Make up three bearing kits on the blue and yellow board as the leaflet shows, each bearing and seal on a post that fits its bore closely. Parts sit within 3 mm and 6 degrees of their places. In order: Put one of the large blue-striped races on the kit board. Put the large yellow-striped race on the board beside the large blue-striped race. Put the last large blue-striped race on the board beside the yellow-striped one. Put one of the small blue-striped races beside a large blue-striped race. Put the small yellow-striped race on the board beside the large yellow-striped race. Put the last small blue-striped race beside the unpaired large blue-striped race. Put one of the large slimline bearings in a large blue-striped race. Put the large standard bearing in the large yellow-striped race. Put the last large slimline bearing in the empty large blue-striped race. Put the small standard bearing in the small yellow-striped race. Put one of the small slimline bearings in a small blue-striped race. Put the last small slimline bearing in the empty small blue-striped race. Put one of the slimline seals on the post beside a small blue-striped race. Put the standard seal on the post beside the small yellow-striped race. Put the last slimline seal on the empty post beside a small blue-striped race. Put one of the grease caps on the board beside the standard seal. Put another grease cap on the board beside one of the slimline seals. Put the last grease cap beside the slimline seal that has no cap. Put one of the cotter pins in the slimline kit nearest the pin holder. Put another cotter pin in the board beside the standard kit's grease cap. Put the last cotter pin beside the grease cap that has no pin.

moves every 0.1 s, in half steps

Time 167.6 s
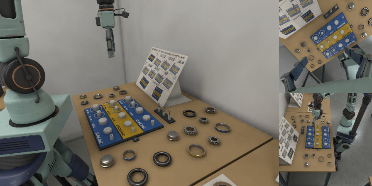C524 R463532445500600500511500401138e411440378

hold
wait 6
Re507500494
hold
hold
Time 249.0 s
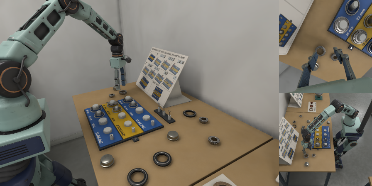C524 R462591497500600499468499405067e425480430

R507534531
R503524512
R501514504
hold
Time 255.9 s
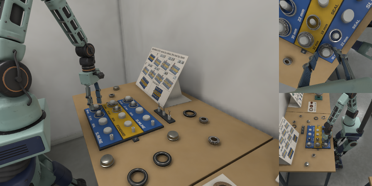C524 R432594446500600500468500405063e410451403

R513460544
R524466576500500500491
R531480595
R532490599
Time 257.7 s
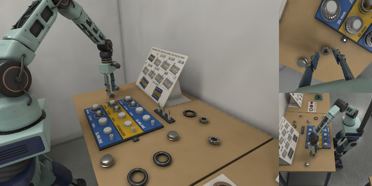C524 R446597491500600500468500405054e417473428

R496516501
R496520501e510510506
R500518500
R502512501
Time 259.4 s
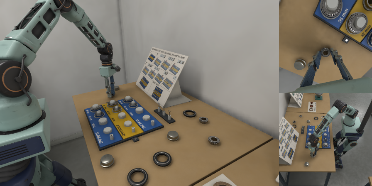C524 R445601491500600500468500405039e419475429

hold
hold
R500480500
R503456493
R508436473
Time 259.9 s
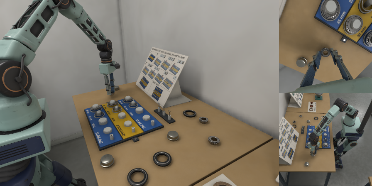C524 R446595490500600500468500405039e418472427

R517432449
R523446425
R526466412
R529484405
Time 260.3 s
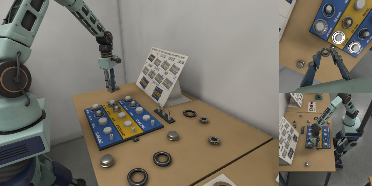C524 R451585473500600501468501405039e418460415

R529496405
R529500405
R528500403
R530504402
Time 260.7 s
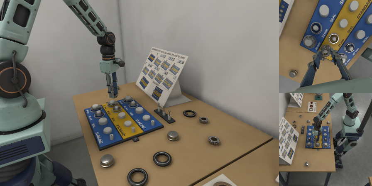C524 R457585454500600501468501405039e419453403

R526510412
R519516434
R512518462
R506516482
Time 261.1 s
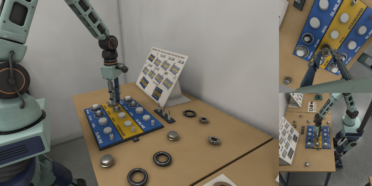C524 R461589439500600500468500405039e422451398

R501512496
hold
R500502500
hold
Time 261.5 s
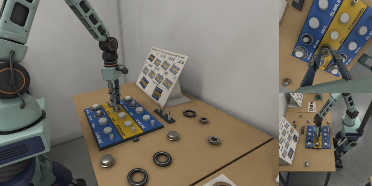C524 R461590439500600500468500405039e423452399

R500500500
hold
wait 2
R498502500
R499506502
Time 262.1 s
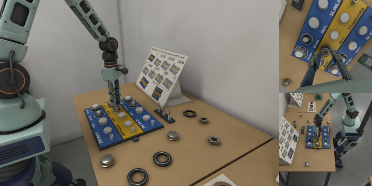C524 R461590439500600500468500405039e423452399

R499512502
R500518500
R500522500
R500524500
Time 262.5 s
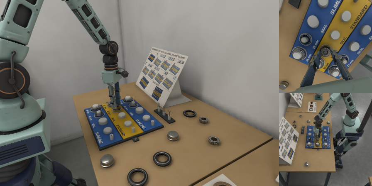C524 R461594439500600500468500405039e424454401

R500520500
R500514500
hold
hold
R500500500
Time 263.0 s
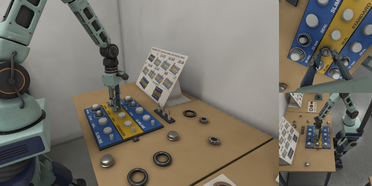C524 R461597439500600500468500405039e426455403

hold
R500500500500500500510
hold
hold
hold
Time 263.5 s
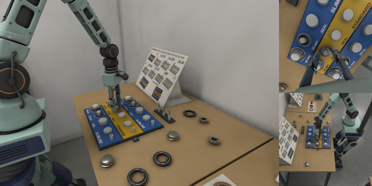C524 R461597439500600500468500405049e426455403

R500498500
R506480499
R517460494
R548456485500500498500
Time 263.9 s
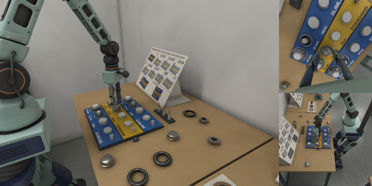C524 R463592439500600500468500405049e425453400

R578466475498500499506
R598480473498500499500
R604492469499500496500
R604498469499500494500
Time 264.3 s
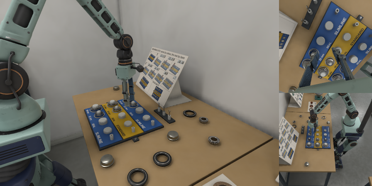C524 R482587433502600499468500405055e431455397

R604500469499500494500
R604502469499500494500
R605502467499500494500
R605500467499500494500
